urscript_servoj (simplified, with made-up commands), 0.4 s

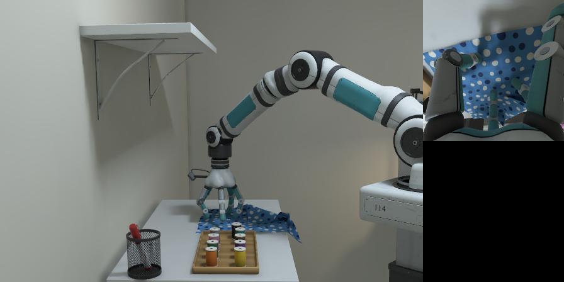R joints 88 56 69 0 55 114, 84 -670 980, 0 0 -100, -93 37 0, 79, tips 0 -48 147, 112 -36 130, 28 38 147, -28 39 147, -113 -36 129. Torso joints 801. Camera 1167 538 1410, -65 -75 -12, -75 66 -2
servoj([1.5343, 0.9815, 1.1981, -0.0003, 0.9607, 1.9831])
rq_move(127)
set_thumb([0.000, -0.048, 0.147])
set_index([0.112, -0.036, 0.130])
set_middle([0.028, 0.038, 0.147])
set_ring([-0.028, 0.039, 0.147])
set_little([-0.113, -0.036, 0.129])
set_torso([0.801])

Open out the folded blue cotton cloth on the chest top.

servoj([1.5378, 1.0090, 1.1988, 0.0004, 0.9330, 1.9537])
set_index([0.113, -0.037, 0.129])
